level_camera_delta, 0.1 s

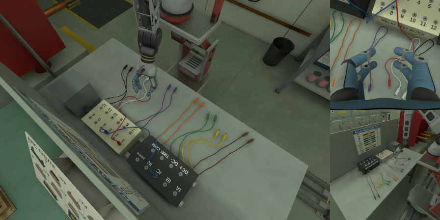R -93 680 453, -16 89 -42, -94 -1 33, 40, tips 18 -28 147, 18 28 146, -18 28 147, -18 -28 147. Base. Camera 830, 1 89 45, 100 -1 0

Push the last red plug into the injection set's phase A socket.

R506513536518501492499t500500500i500500501m500500500r500500500
